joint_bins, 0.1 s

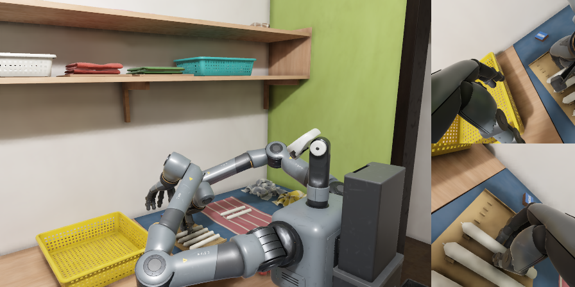R joints 116 29 -108 77 -93 56 -103, 605 84 23, 1 -1 -100, 100 -2 1, 13, tips 16 30 124, 25 60 125, 6 61 124, -14 59 121. L joints 44 76 -10 130 74 -98 53, 514 248 200, 0 0 -100, -100 0 0, 96, tips 17 13 122, 29 -106 123, 6 -107 125, -18 -107 121. Torso joints 463. Base. Camera -389 834 663, 72 -67 -20, -69 -73 -2

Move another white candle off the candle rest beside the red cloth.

129 129 129 128 129 129 126 0 128 128 128 128 128 128 128 128 128 128 128 128 128 128 128 128 128 128 128 255 128 128 128 128 128 128 128 128 128 128 128 128 128 128 128 128
